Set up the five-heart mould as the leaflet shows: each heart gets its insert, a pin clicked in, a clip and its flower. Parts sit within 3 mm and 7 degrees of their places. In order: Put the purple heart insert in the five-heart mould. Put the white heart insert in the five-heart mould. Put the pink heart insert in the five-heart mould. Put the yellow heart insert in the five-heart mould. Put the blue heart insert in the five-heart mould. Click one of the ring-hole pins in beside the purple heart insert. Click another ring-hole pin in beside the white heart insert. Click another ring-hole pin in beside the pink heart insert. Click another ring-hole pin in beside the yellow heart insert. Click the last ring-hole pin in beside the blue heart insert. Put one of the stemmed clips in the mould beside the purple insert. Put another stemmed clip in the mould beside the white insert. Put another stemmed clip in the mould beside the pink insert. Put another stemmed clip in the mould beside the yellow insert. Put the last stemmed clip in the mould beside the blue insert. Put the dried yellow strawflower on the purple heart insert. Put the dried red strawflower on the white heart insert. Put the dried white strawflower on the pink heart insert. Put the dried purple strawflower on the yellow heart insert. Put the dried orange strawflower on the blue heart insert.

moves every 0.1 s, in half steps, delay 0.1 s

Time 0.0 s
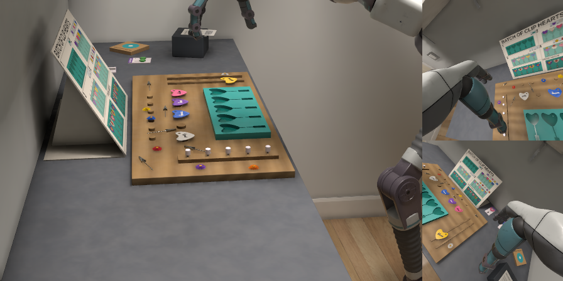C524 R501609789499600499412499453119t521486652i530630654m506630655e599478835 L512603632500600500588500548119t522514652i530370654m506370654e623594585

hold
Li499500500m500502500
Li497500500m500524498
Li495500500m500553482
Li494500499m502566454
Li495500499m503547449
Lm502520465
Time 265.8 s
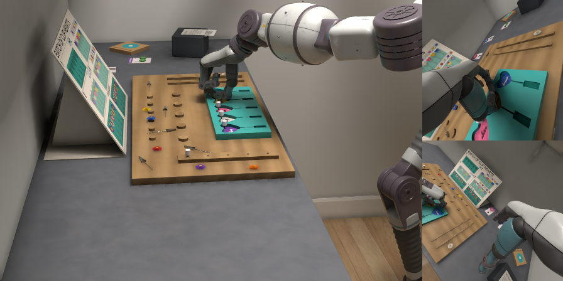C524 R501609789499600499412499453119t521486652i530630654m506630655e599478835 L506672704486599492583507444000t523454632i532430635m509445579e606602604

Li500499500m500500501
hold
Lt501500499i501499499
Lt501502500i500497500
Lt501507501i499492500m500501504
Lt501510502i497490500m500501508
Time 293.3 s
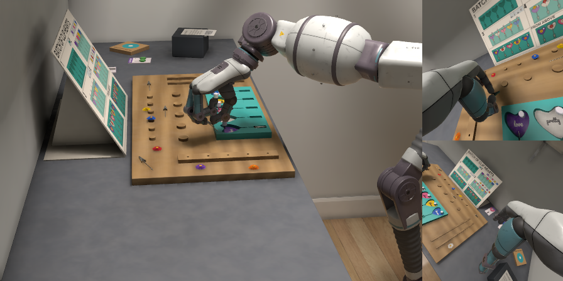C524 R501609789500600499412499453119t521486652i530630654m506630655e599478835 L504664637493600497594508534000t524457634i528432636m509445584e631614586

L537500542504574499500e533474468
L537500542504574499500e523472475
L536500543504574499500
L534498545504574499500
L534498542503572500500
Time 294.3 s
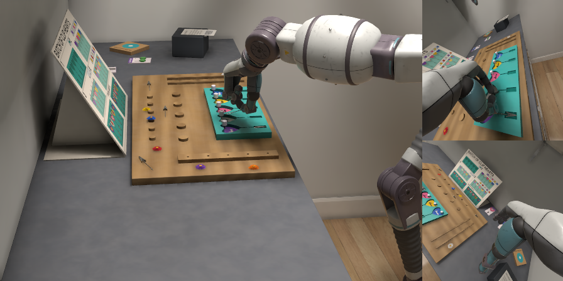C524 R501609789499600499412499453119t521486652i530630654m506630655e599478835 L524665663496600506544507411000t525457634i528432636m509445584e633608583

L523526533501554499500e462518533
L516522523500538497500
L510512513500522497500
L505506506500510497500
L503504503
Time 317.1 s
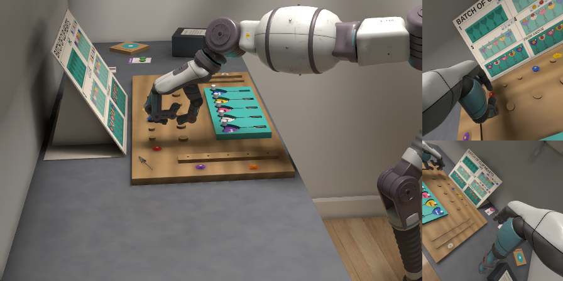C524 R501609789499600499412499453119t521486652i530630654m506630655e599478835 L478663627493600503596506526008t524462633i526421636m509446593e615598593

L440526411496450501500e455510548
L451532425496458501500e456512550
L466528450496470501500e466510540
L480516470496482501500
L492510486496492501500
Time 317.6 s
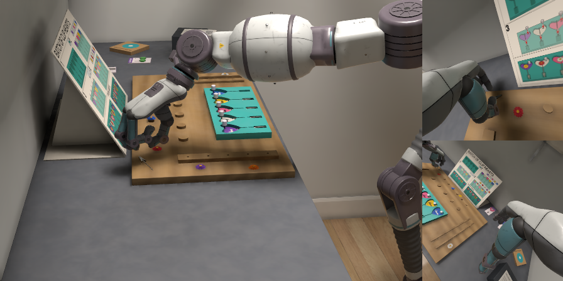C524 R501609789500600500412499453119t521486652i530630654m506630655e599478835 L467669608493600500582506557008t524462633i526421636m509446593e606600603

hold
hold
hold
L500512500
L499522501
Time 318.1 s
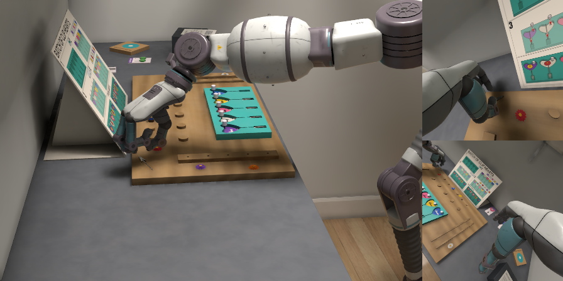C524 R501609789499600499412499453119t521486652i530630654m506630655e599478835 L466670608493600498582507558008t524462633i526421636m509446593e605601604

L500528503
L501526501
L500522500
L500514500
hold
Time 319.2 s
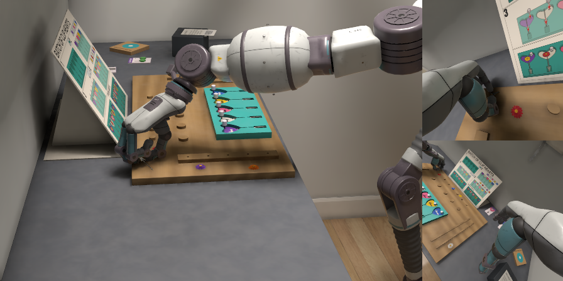C524 R501609790499600499412499453119t521486652i530630654m506630655e599478835 L466676608493600498582507557002t524458633i527426636m509446593e605604606

Li501505500
Lt500497500i500505500
Lt500496500i500505500
Lt500499499i500501499
Lt501498498i501502498m500500497
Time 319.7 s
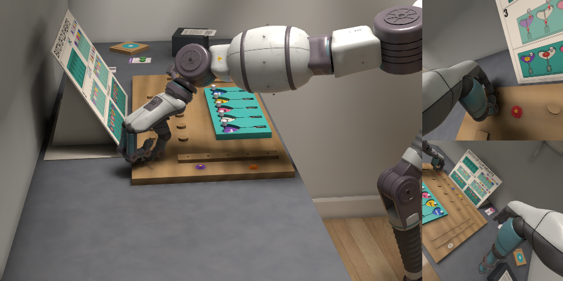C524 R501609790499600499412499453119t521486652i530630654m506630655e599478835 L466676608493600498582507557000t524457634i527431636m509446593e605604606

Lm500501496
Lt501496499i501504499
Lm500500496
hold
Lm500500496
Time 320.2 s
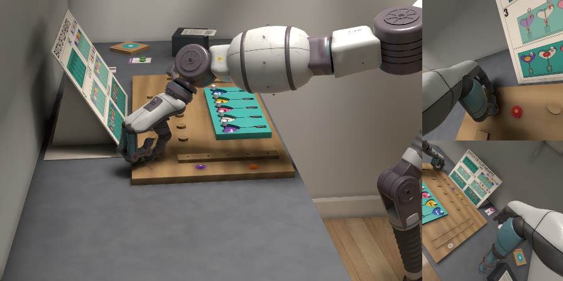C524 R501609789499600499412499453119t521486652i530630654m506630655e599478835 L466676608493600498582507557000t524457633i528431636m509446588e605604606

L500504500
L500496500i500503498m500499497
L500484503499500499500
L507470516499506499500
L516462532500516500500e516478471
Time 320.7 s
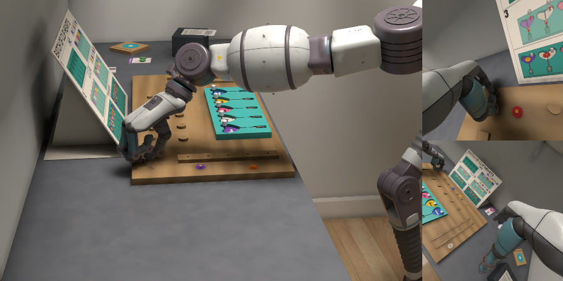C524 R501609789500600499412499453119t521486652i530630654m506630655e599478835 L466675608493600498582507557000t524457634i527431636m509445583e605604605

L532460555500528500500e529478458
L544460579500540500500e537484454
L552462596500550500500e538486456
L558466608501556499500e534486460
L559478612503558497500e526488470
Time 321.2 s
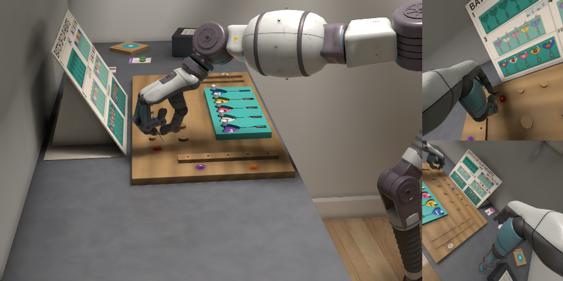C524 R501609789500600499412499453119t521486652i530630654m506630655e599478835 L475664626492600498595508530000t524457634i527431636m509445583e613599595

L560494613503558497500e520496481
L558498613501558499500e513498488
L559500612501558499500e506498495
L559500612503558497500e500498500
L560498613503558497500e491496505
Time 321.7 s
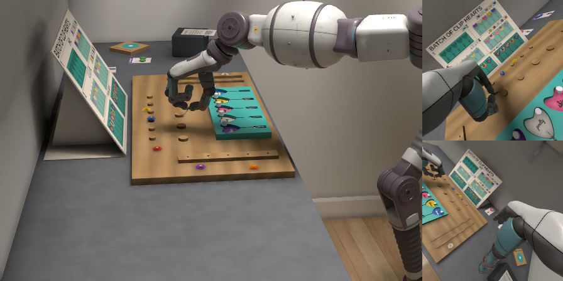C524 R501609789500600499412499453119t521486652i530630654m506630655e599478835 L491661657492600501597508477000t524457634i527431636m509445583e618597590

L560502616501558499500e486500511
L558500613501558499500e480504519
L558500613501558499500e475508526
L559502615501558499500e471514533
L560510613501556499500e466522540
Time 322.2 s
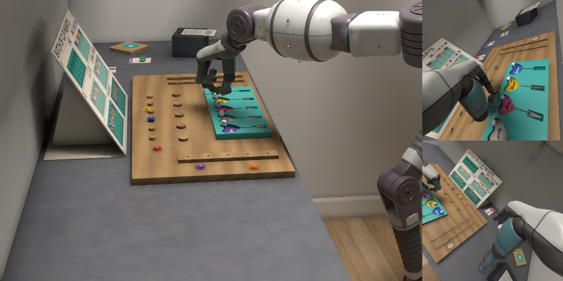C524 R501609789499600499412499453119t521486652i530630654m506630655e599478835 L507661688494600504571507430000t524457634i527431636m509445583e614597593

L556516612503556497500e463528548
L550530599501550499500e466534551
L542536582501542499500e472534549
L531532556500530497500
L516518534501518499500
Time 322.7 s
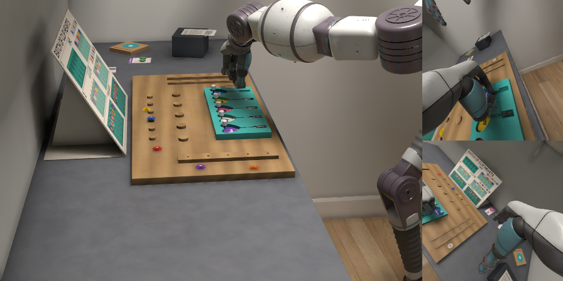C524 R501609790499600499412499453119t521486652i530630654m506630655e599478835 L522668717497600506528507404000t524457634i527431636m509445583e605606607

L508508517
hold
hold
hold
L500506500500506500500
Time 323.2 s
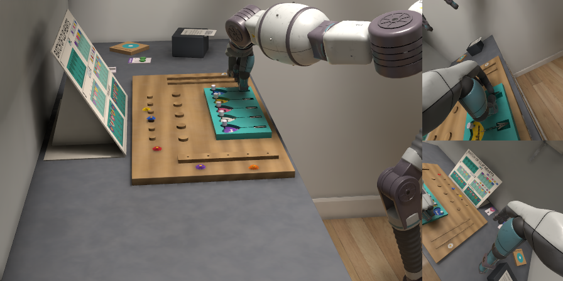C524 R501609789499600499412499453119t521486652i530630654m506630655e599478835 L524670720498600507523507403000t524457634i527431636m509445583e604607608

L500510500501512499500
L500512500500508497500
L500508500
L500504500t499497498i501504498
L500502500
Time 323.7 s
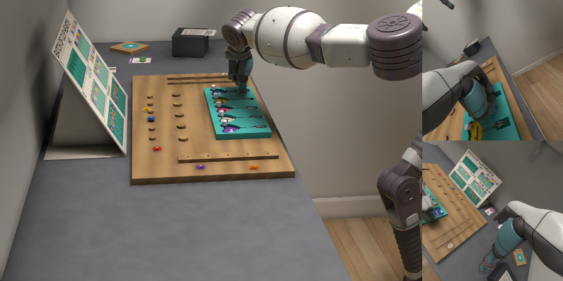C524 R501609789499600499412499453119t521486652i530630654m506630655e599478835 L524672720499600507518507402000t524457634i527431636m509445583e604609610

hold
hold
L500500503500490500500
L500500503499482501500
L500500500500486503500
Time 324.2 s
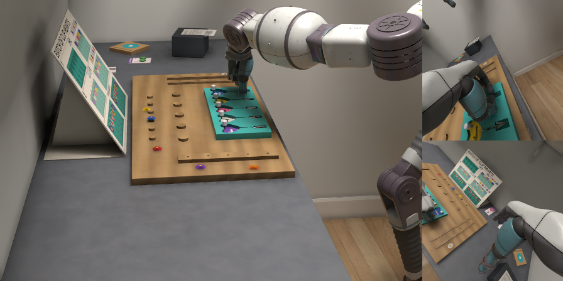C524 R501609789500600499412499453119t521486652i530630654m506630655e599478835 L524672720499600507523507403000t523457633i528431636m509445583e604609610

hold
hold
L500500500
hold
L501500499500494497500
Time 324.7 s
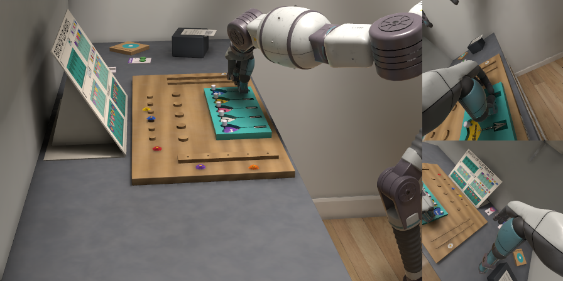C524 R501609789499600499412499453119t521486652i530630654m506630655e599478835 L524672720497600507527507404000t523457633i528431636m509445583e605608608

L501500499500488497500
hold
hold
hold
Lt500498500i500502499e497492500
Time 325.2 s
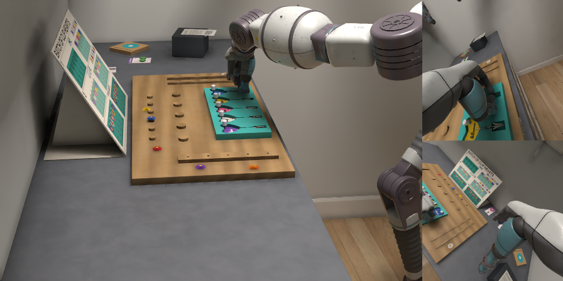C524 R501609789499600499412499453119t521486652i530630654m506630655e599478835 L524672720498600507532507405000t523457633i528431636m509445583e605608607

L500498500t500499500i500501500
Lt500501500i500499500
hold
Lt500502500i500498500
Lt500504500i499493500m500501504
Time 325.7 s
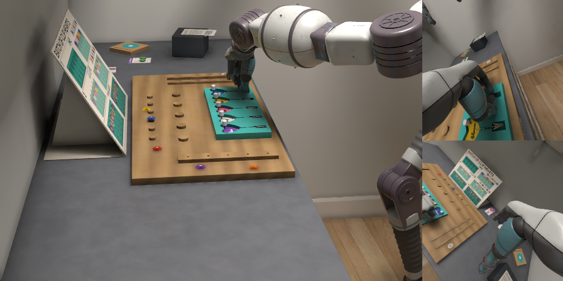C524 R501609789499600499412499453119t521486652i530630654m506630655e599478835 L524672720498600507532507405000t523458633i528430636m509445583e605607607

Lt501504500m500501507
Lt501502500i499495499m500500507
L500498500t501499500i500499500m500500505
L500492500t500502500i499497500
L497486500500498500500t500505500i499494500m500500502
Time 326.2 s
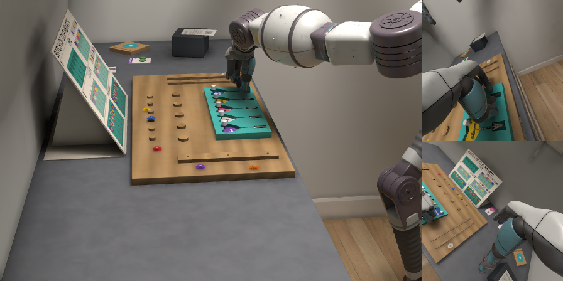C524 R501609789499600499412499453119t521486652i530630654m506630655e599478835 L524671720498600507532507405006t524461633i526423636m509446592e605607607

L487478495500492500500t500509500i499491499
L475474488500484500500i499492499
L451472477500470500500
L429474468500458500500i500498500e490468498
L415482462499448501500
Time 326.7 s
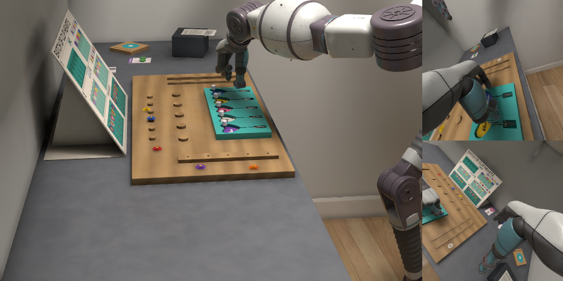C524 R501609789499600499412499453119t521486652i530630654m506630655e599478835 L516665716497600506548507413019t524470633i525413635m509446593e604603606

L408494461499444501500
L404500459499442501500
L402502458499440501500e478494526
L402502458500440503500e475494532
L404502456497440503500
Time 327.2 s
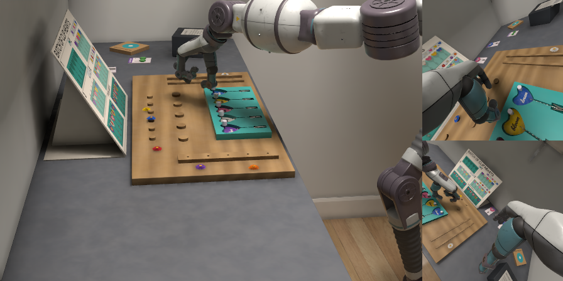C524 R501609789499600500412499453119t521486652i530630654m506630655e599478835 L488664704496600504589506454020t524470633i525413635m509446593e598598613

L402504458497440503500
L404512459497442503500
L416524464497448503500e467508564
L431528471497456503500
L451522480496470504500
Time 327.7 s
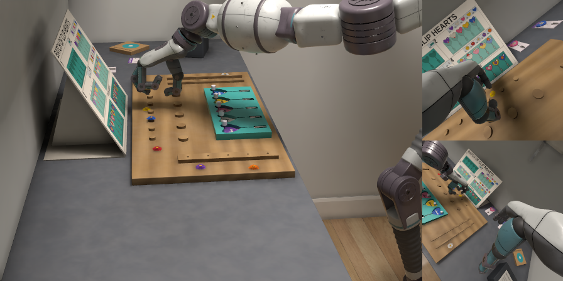C524 R501609789499600500412499453119t521486652i530630654m506630655e599478835 L464668693495600501600505502020t524470633i525413635m509446593e589600629

L472516488497482503500
L487506493497490503500
hold
L500502500
hold
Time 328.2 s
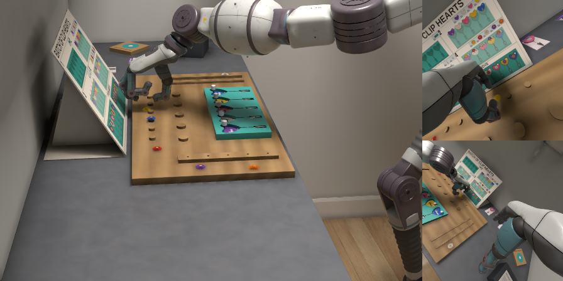C524 R501609789499600499412499453119t521486652i530630654m506630655e599478835 L460669691494600499599506511020t524470633i525413635m509446593e587601633

hold
hold
L501508501
L501516501
L501520501
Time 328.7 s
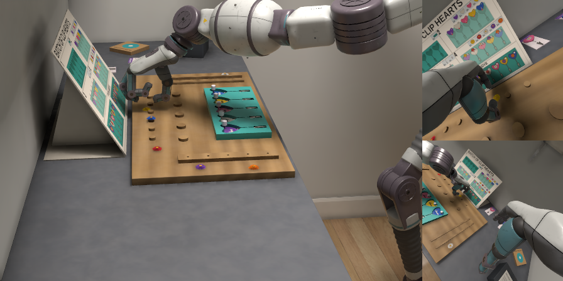C524 R501609789499600499412499453119t521486652i530630654m506630655e599478835 L460671691494600499599506511020t524470633i525413635m509446593e587602633

L501520501
L501518501
L501512501
L500506500
hold
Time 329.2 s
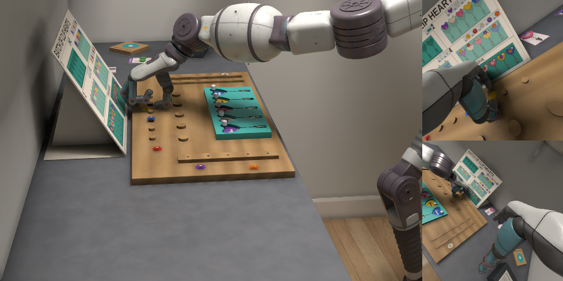C524 R501609789499600499412499453119t521486652i530630654m506630655e599478835 L461675691494600499599506511020t524470633i525413635m509446593e588605634

hold
Lt500498500i500501500
Lt500495500i500505500
hold
Li500504500
Li500504500
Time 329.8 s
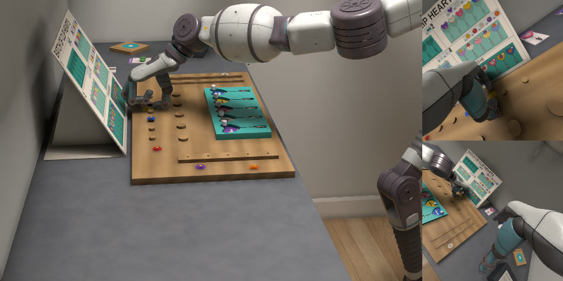C524 R501609789499600499412499453119t521486652i530630654m506630655e599478835 L461675691494600499599506511013t524465633i526418635m509446593e588605634

Lt500499500i500504501
Lt500498500i500504501
Lt500497500i500505500
Lt500497500i501506500
Lt500497500i501506500
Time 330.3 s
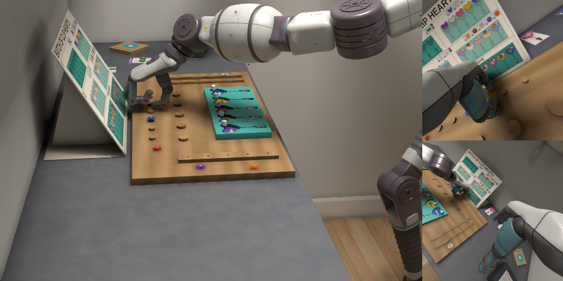C524 R501609789499600499412499453119t521486652i530630654m506630655e599478835 L461675691494600499599506511007t524462633i526424636m509446593e588605634

Lt500501499i500501499
Lt500499499i500502498m500500499
Lt501497498i501503497m500501496
hold
Lt501496499i501504499m500500496
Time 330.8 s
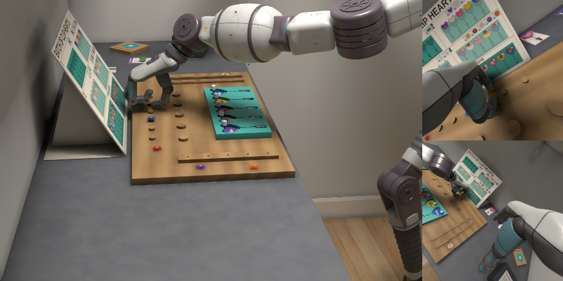C524 R501609789499600499412499453119t521486652i530630654m506630655e599478835 L461675691494600499599506511006t524463633i527426635m509447590e588605634

Lm500500496
Li500504499m500500496
L500498500m500500496
L500492500
L501484499m500499497
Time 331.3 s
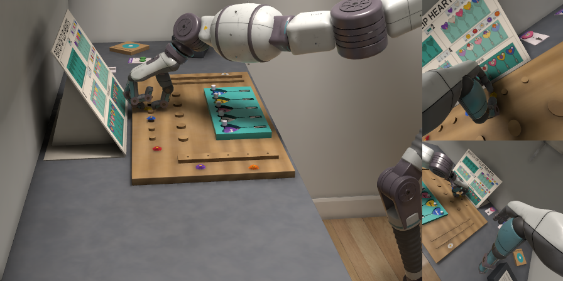C524 R501609789499600499412499453119t521486652i530630654m506630655e599478835 L461675691494600499599506511006t524463634i527426636m509446584e588605634

L513476490
L529472478500496500500e513482458
L551470458500492500500e527482433
L571470444501490499500e544488412
L587470429501490499500e557490400
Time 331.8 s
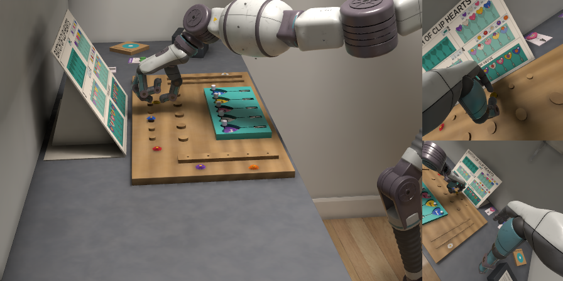C524 R501609790499600499412499453119t521486652i530630654m506630655e599478835 L471667683493600499598507516007t524463634i527426636m509445582e594601620

L597474422500488497500e565490397
L600482419500486497500e569492404
L601496421500486497500e575498413
L598500421500486497500e579498417
L598502424500486497500e579500426
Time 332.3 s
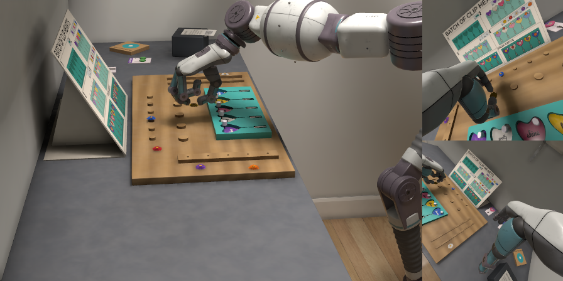C524 R501609789499600499412499453119t521486652i530630654m506630655e599478835 L498663662493600498596508528007t524463634i527426636m509445582e615600594

L587508432500488497500e573500437
L571512444500490497500
L551522460499494496500
L529524475
L512520489500498497500
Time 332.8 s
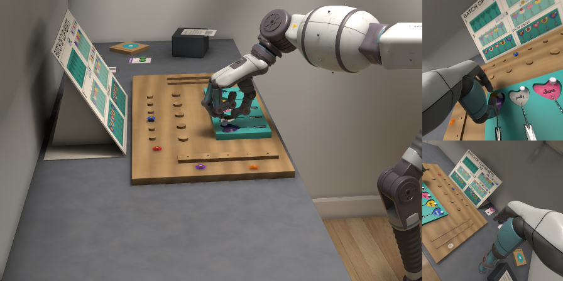C524 R501609789499600499412499453119t521486652i530630654m506630655e600478835 L515667649494600498593507535007t524463634i527426636m509445582e630602582

L503514497
hold
hold
hold
L500506500
L500510500
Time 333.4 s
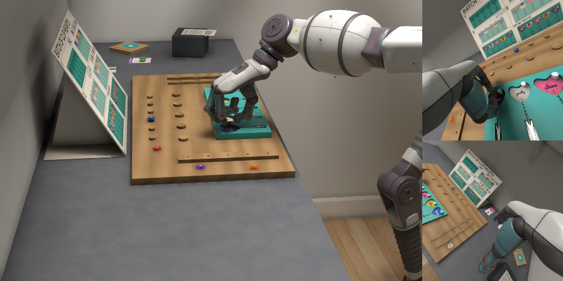C524 R501609789499600499412499453119t521486652i530630654m506630655e599478835 L516669648494600498593506536007t524463634i527426636m509445582e630603582

L500514500
L500514500
L500512500
L500506500
L500502500
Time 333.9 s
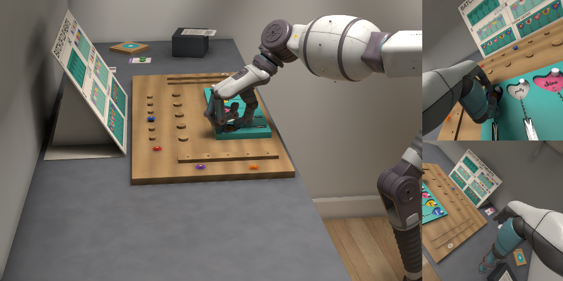C524 R501609789499600499412499453119t521486652i530630654m506630655e599478835 L516672648495600498593506536007t524463634i527426636m509445582e630604583

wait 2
Lt500498499i500502499
L500498500t501500500i500501500
Lt500501500i500499500
hold
Lt500502500i500498500
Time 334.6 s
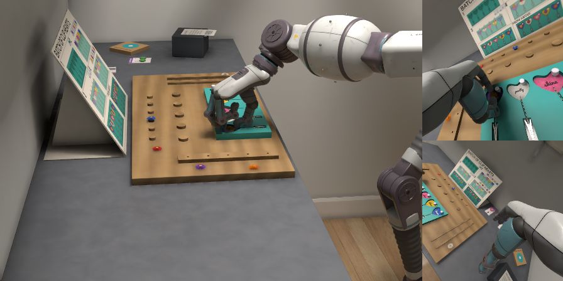C524 R501609789499600499412499453119t521486652i530630654m506630655e599478835 L516672649494600498593506536008t525463634i527425636m509445582e630605583

Lt499504500i499494500m500500505
Li499493500m500500507
Lt499501500m500500507
Lt500499500m500500506
L500494500t500502500i499496500e499490499
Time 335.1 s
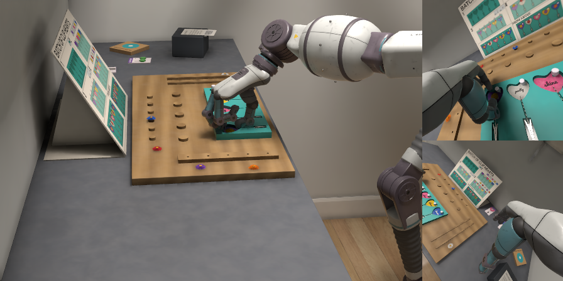C524 R501609789499600499412499453119t521486652i530630654m506630655e599478835 L516672648494600498593506536014t524466634i526418636m509446590e630605583

L499488499t500504499i499495499
L487482493t500504500m500500501
L474482487500502500500
L448486474500504500500
L430496464500504500500e473486515
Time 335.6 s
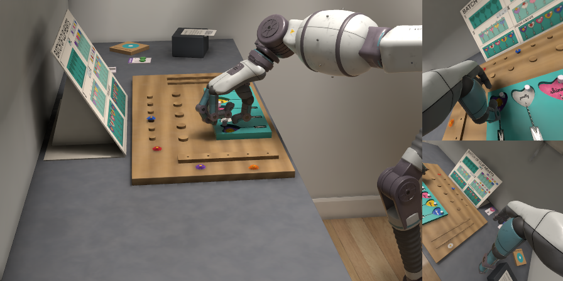C524 R501609789499600499412499453119t521486652i530630654m506630655e599478835 L511668646494600498593506535020t524470633i525413635m509446592e629602583

L414500455500504500500e464486520
L404500451500506500500e461488526
L402502449501506501500e458492531
L404498451500506503500e457492536
L416502455e459496536
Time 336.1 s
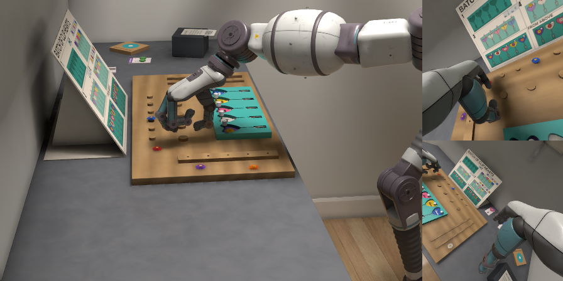C524 R501609789499600500412499453119t521486652i530630654m506630655e599478835 L487668633496600499595505531020t524470633i525413635m509446592e619599589

L430506464498504504500e465500533
L453508473
L471506484
L487506493
L496502498
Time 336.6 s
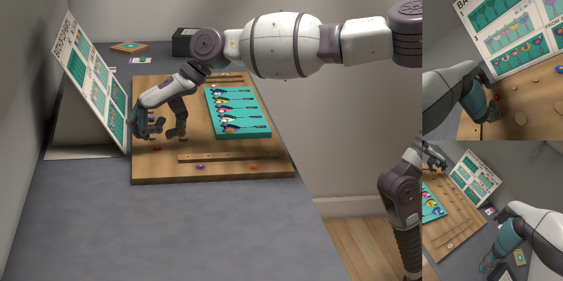C524 R501609789499600500412499453119t521486652i530630654m506630655e599478835 L473669626494600498596506528020t524470633i525413635m509446592e610599598

hold
hold
L501508501
L501518501
L501522501
L500520500
